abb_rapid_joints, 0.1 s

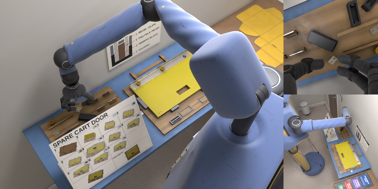R joints 84 24 -109 85 -68 -5 100, 808 -100 59, 1 -2 -100, 62 79 -1, 28, tips 0 -26 159, 15 24 160, -15 25 160. Torso joints 910. Base. Camera 17 407 1402, 36 -46 -81, -79 -62 1
MoveAbsJ [83.8,23.7,-109.3,85.0,-68.5,-5.0,99.5], vmax, fine, tool0;
g_MoveTo 27.7;
Set_thumb [0.0,-26.0,159.0];
Set_index [15.2,24.0,160.1];
Set_middle [-15.2,24.5,160.3];
Set_torso [909.6];
Set_base [0.0,0.0,0.0];

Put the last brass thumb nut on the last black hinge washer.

MoveAbsJ [83.0,17.8,-108.0,78.9,-69.5,-4.3,102.2], vmax, fine, tool0;
Set_thumb [0.0,-26.6,158.9];
Set_index [15.2,23.9,160.1];
Set_middle [-15.2,24.4,160.3];
